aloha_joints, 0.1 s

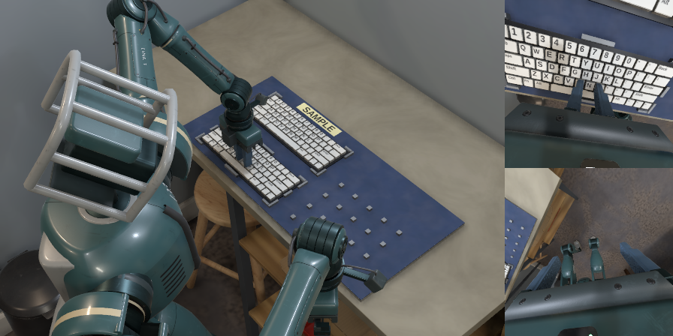R joints 120 41 -95 108 -63 97 -111, 390 -146 289, 0 0 -100, 0 -100 0, 110. L joints 24 120 -66 128 91 -44 55, 206 473 35, 0 0 -100, 65 -76 0, 21. Torso joints 372. Base. Camera 385 -846 1395, -8 68 -72, 100 4 -7
[0.420, 2.101, -1.155, 2.240, 1.595, -0.762, 0.959, 0.19, 2.100, 0.709, -1.653, 1.893, -1.105, 1.692, -1.944, 1.00, 0.372, 0.000, 0.000, 0.000]

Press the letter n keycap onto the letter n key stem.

[0.423, 2.105, -1.152, 2.242, 1.602, -0.766, 0.954, 0.19, 2.100, 0.709, -1.653, 1.893, -1.105, 1.693, -1.944, 1.00, 0.372, 0.000, 0.000, 0.000]
